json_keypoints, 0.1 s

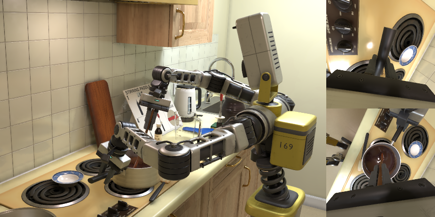R 432 187 237, 7 30 -95, 69 68 26, 9. L 465 402 92, 41 4 -91, 91 2 41, 23. Base. Camera -375 1341 673, 52 -81 -25, -83 -55 4
{"right": {"points": [423.9, 151.2, 350.7, 421.9, 177.5, 232.8, 441.5, 197.0, 240.3]}, "left": {"points": [415.7, 397.3, 201.6, 484.8, 402.6, 101.4, 445.8, 401.8, 83.6]}, "base": [0.0, 0.0, 0.000]}

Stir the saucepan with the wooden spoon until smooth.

{"right": {"points": [441.5, 135.0, 351.4, 447.9, 161.0, 234.0, 461.6, 174.5, 239.5]}, "left": {"points": [415.9, 397.3, 201.4, 482.6, 402.7, 100.1, 448.7, 401.8, 84.6]}, "base": [-0.1, 0.0, 0.000]}
